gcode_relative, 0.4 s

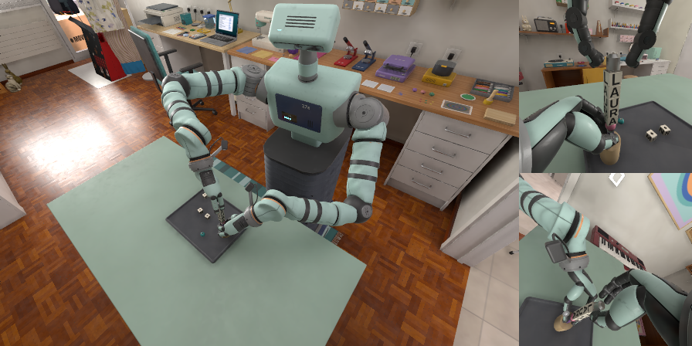R 577 -13 179, 0 -1 -100, 57 82 -1, 23, tips 13 22 104, 18 57 105, 3 57 105. L 581 -13 65, -7 -70 -71, -100 9 0, 6, tips 13 -29 104, 18 -46 105, 4 -47 105. Base. Camera 819 331 718, -55 -42 -73, -57 82 -5

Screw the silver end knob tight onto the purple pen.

T1 G91 G1 X0.6 Y-0.5 Z0.0 A0.0 B-0.2 C41.5 S16.9
T1 M100 (thumb) -0.1 4.2 0.0
T1 M100 (index) 0.0 -4.0 0.0
T1 M100 (middle) 0.0 -3.0 0.0
T2 G91 G1 X0.0 Y0.0 Z0.0 A0.0 B0.0 C0.0 S0.0
